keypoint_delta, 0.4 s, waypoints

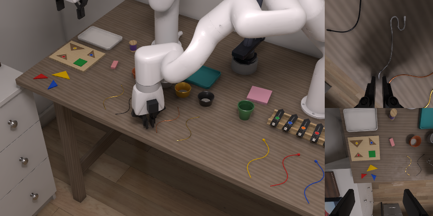R -322 832 1445, 0 100 0, 82 0 -58, 89. L -48 1076 1144, 0 100 0, 94 0 33, 13. Camera 1110, 0 67 75, 100 0 0

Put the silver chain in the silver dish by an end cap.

L500508500500501499500500499
